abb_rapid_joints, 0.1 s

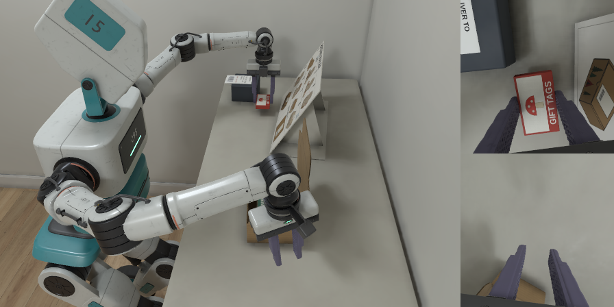R joints 119 41 -108 62 -66 93 -92, 576 -308 162, 10 15 -98, -91 -38 -15, 36. L joints 118 65 -121 59 -78 92 -99, 475 584 50, 0 0 -100, 100 1 0, 55. Torso joints 211. Base. Camera 548 -935 893, -11 80 -59, 99 12 -3
T_ROB_R: MoveAbsJ [119.0,40.7,-107.6,62.3,-65.7,93.5,-92.4], vmax, fine, tool0;
T_ROB_R: g_MoveTo 36.1;
T_ROB_L: MoveAbsJ [118.2,65.4,-120.6,58.7,-77.8,92.1,-99.3], vmax, fine, tool0;
T_ROB_L: g_MoveTo 55.1;
Set_torso [210.6];
Set_base [0.0,0.0,0.0];

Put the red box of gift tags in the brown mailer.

T_ROB_R: MoveAbsJ [119.0,40.7,-107.6,62.2,-65.6,93.6,-92.4], vmax, fine, tool0;
T_ROB_L: MoveAbsJ [123.1,63.3,-123.0,56.2,-76.6,95.7,-100.3], vmax, fine, tool0;
T_ROB_L: g_MoveTo 52.6;
Set_base [-0.2,0.0,0.0];
